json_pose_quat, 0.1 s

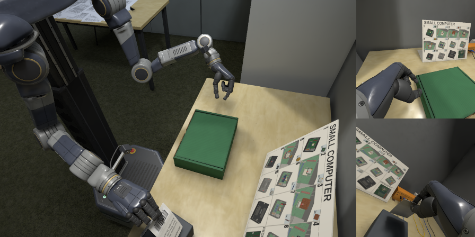R 514 -388 186, 63 -15 -77, 74 -18 64, 0, tips 15 38 125, 17 49 125, 6 44 67, -10 41 59, -21 40 54. L 549 165 140, 0 -65 -76, -100 0 0, 8, tips 15 -30 124, 16 -63 126, 6 -44 74, -10 -40 66, -21 -39 60. Base. Camera 688 -553 786, -30 62 -73, 93 35 -9
{"right": {"position": [0.514, -0.388, 0.186], "rotation": [0.269, 0.739, 0.580, 0.213], "gripper": 0.000, "thumb": [0.015, 0.038, 0.125], "index": [0.017, 0.049, 0.125], "middle": [0.006, 0.044, 0.067], "ring": [-0.010, 0.041, 0.059], "little": [-0.021, 0.040, 0.054]}, "left": {"position": [0.549, 0.165, 0.140], "rotation": [0.243, 0.664, -0.664, 0.244], "gripper": 0.008, "thumb": [0.015, -0.030, 0.124], "index": [0.016, -0.063, 0.126], "middle": [0.006, -0.044, 0.074], "ring": [-0.010, -0.040, 0.066], "little": [-0.021, -0.039, 0.060]}, "base": [0.000, 0.000, 0.000]}

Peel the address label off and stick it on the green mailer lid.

{"right": {"position": [0.497, -0.381, 0.201], "rotation": [0.270, 0.739, 0.579, 0.212], "thumb": [0.016, 0.045, 0.122], "index": [0.018, 0.046, 0.124], "middle": [0.007, 0.044, 0.067]}, "left": {"index": [0.015, -0.063, 0.125], "ring": [-0.011, -0.040, 0.066], "little": [-0.021, -0.038, 0.060]}}
